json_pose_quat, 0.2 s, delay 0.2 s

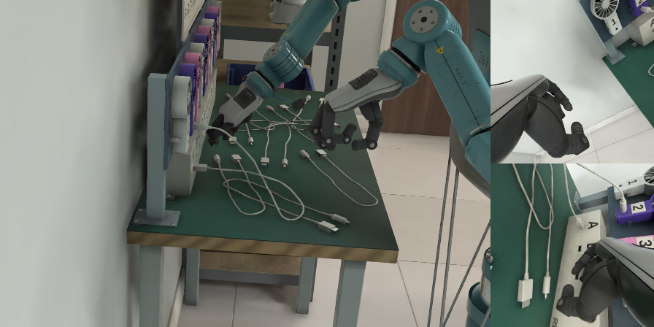R 568 -324 50, 37 -35 -86, 69 73 0, 11, tips 17 29 106, 18 66 108, 7 43 74. L 446 138 211, 0 0 -100, -100 0 0, 13, tips 18 -27 106, 17 -67 107, 6 -43 75. Base. Camera 785 1090 605, -18 -90 -39, -98 17 6
{"right": {"position": [0.568, -0.324, 0.050], "rotation": [0.247, 0.356, 0.896, -0.099], "gripper": 0.011, "thumb": [0.017, 0.029, 0.106], "index": [0.018, 0.066, 0.108], "middle": [0.007, 0.043, 0.074]}, "left": {"position": [0.446, 0.138, 0.211], "rotation": [0.000, -0.707, 0.707, 0.000], "gripper": 0.013, "thumb": [0.018, -0.027, 0.106], "index": [0.017, -0.067, 0.107], "middle": [0.006, -0.043, 0.075]}, "base": [0.000, 0.000, 0.000]}

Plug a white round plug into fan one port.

{"right": {"position": [0.574, -0.330, 0.041], "rotation": [0.246, 0.359, 0.895, -0.100]}, "left": {"position": [0.446, 0.138, 0.210], "thumb": [0.017, -0.027, 0.106], "middle": [0.006, -0.044, 0.074]}}
